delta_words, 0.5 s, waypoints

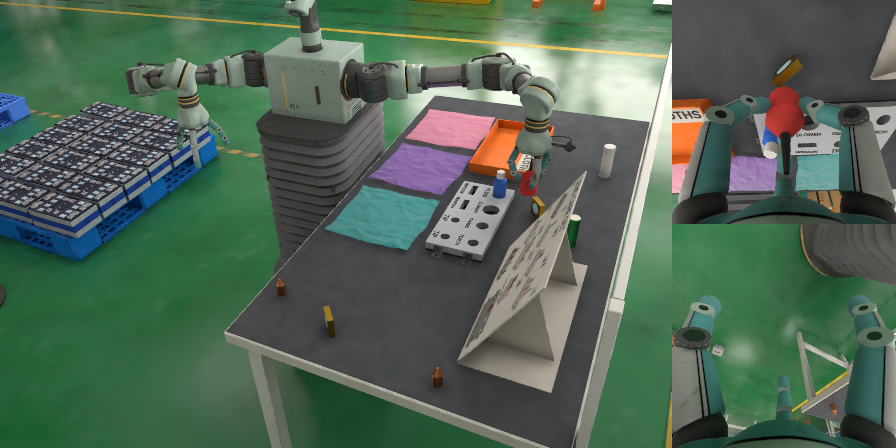R -481 824 1590, 0 100 0, 89 0 -45, 142, tips 0 -82 147, 71 41 147, -71 41 147. L 445 873 1372, -1 100 0, -1 0 -100, 38, tips 0 27 146, 23 -13 146, -24 -13 146. Base. Camera 990, -5 58 81, 100 9 0

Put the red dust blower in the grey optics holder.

R right 0 tipaway 0 L left 86 down 9 near 9 cw 24 close 15t500491497i489506495m511507496 B500500500
